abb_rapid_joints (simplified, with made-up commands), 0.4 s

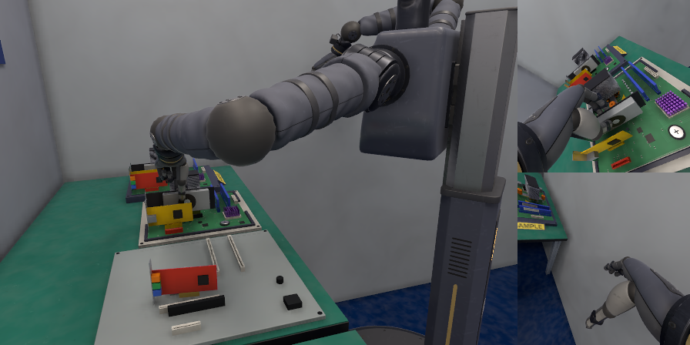R joints 4 127 1 122 101 -44 39, 461 -353 293, 0 0 -100, 100 0 0, 96, tips 15 -12 123, 21 106 124, 4 106 125, -13 107 122, -28 104 102. L joints 25 80 -36 108 95 -41 -22, 492 349 79, 9 -9 -99, -78 61 -13, 12, tips 15 -33 124, 24 -60 125, 6 -60 125, -10 -42 56, -22 -41 51. Torso joints 664. Base. Camera -202 921 388, 59 -76 -29, -80 -60 -3
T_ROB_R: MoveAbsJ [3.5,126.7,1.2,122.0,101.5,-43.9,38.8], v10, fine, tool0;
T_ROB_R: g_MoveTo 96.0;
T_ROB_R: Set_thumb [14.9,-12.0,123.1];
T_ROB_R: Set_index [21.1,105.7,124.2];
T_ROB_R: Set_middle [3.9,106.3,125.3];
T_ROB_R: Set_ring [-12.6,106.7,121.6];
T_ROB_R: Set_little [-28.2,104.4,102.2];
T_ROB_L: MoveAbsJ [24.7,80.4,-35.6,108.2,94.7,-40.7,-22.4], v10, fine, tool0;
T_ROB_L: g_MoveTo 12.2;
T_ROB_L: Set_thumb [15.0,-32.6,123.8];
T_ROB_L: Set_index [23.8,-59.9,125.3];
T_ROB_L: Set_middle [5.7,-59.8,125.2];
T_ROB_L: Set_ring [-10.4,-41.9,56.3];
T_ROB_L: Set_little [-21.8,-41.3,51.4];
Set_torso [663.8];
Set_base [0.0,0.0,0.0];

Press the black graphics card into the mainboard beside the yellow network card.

T_ROB_R: MoveAbsJ [3.4,126.7,1.2,122.0,101.5,-43.9,38.8], v10, fine, tool0;
T_ROB_L: MoveAbsJ [24.0,79.7,-36.1,107.6,94.0,-39.8,-22.8], v30, fine, tool0;
T_ROB_L: g_MoveTo 0.3;
T_ROB_L: Set_thumb [17.1,-52.5,116.5];
T_ROB_L: Set_index [21.6,-50.3,121.2];
T_ROB_L: Set_middle [5.7,-50.7,120.8];
T_ROB_L: Set_ring [-10.6,-42.1,56.1];
T_ROB_L: Set_little [-21.2,-40.9,51.7];
